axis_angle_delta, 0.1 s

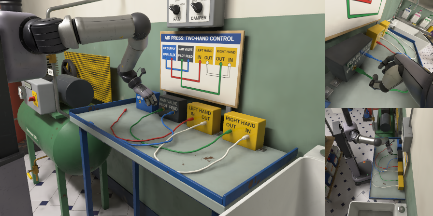R 477 -285 78, 43 -13 -89, -40 -91 -6, 11, tips 14 23 91, 14 56 91, 5 36 62, -8 34 55. Base. Camera -490 -865 386, 84 46 -27, 48 -88 1

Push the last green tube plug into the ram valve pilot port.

position: -0.2 0.1 0.2; rotation: -0.45 -0.89 0.03 1.5; gripper: 1.1; thumb: 0.0 0.0 -0.1; index: 0.0 0.0 0.0; middle: 0.0 0.0 0.0; ring: 0.0 0.0 -0.1
base: 0.0 0.0 0.0
